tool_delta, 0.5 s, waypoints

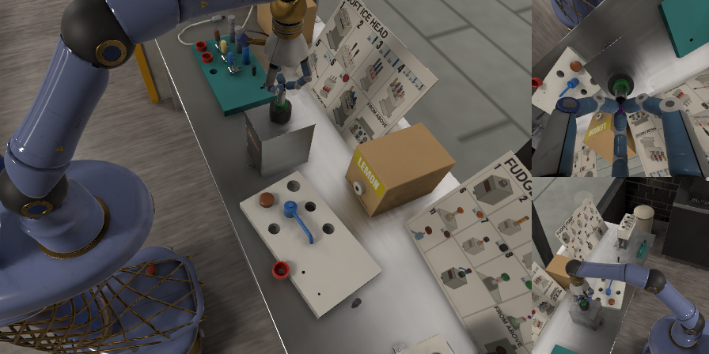R 49 575 610, 1 100 0, 64 -1 76, 7, tips 0 -12 132, 10 6 133, -10 6 132. Camera 847, 1 84 54, 100 -1 0

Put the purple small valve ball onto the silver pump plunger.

R503499507500500500493t500503498i496497497m504498497
